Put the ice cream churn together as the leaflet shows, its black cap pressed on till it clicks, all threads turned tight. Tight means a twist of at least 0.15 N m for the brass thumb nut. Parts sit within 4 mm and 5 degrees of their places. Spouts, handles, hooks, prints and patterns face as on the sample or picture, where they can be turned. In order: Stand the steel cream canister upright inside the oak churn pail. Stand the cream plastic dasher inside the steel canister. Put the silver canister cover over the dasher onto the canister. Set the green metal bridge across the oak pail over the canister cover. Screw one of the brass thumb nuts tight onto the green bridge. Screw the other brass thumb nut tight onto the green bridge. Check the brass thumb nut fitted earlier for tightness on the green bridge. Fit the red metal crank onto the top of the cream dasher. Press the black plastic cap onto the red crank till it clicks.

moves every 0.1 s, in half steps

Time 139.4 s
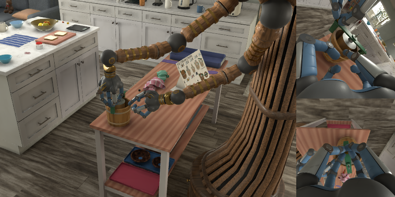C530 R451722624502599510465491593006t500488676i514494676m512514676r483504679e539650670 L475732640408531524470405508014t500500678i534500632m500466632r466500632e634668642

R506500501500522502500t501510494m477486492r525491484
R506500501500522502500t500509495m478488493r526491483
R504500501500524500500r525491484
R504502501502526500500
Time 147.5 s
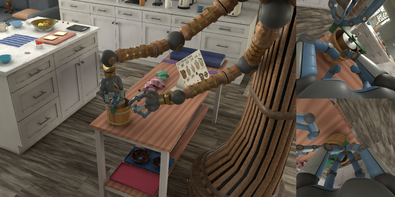C530 R451723625503599510405500530013t500484678i517498679m501517678r483501678e537648673 L475733640408531523470405508015t500500678i534500632m500466632r466500632e634668642

R502500498502522502500
R504500499501526504500i478504487m496478487r519497489
R504500499501524504500 Lt500495498
Ri478506486m494477486r518495489
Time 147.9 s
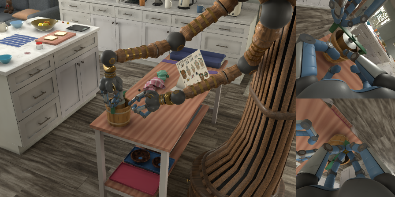C530 R451723625502599510411497546014t500484678i516497678m503517679r483503678e538649673 L475732640408531523470405508015t500500679i534500632m500466632r466500632e634668642

R502500498500504500500
Ri479507487m492477486r518493489 Lt500496498
Lt500495497
R504500499500504500500 Lt500497498
R504498499500516500500i479508487m491476485r518492489
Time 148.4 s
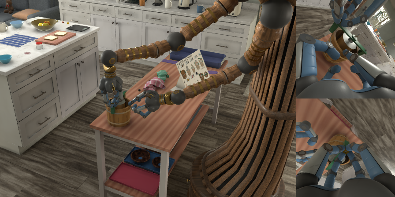C530 R451723625502599510412497548014t500484678i516497678m503517679r483503678e538649673 L475732640408531523470405508014t500500679i534500632m500466632r466500632e634668642

R504498499500528500500
R502498498502532502500
R504498499502532502500i479510487m488476485r518490489 Lt500496497
R504498499500522500500
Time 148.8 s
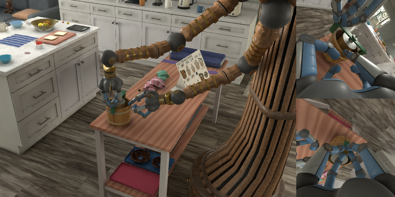C530 R451723625503599510424495565014t500484678i516497678m505518679r483504678e538649671 L475732640408531523470405508015t500500679i534500632m500466632r466500632e634668642

Rt500515491i480512487m486475484r518487489
R504498499
R504498499500502500500i481513488m484475484r518485489
hold
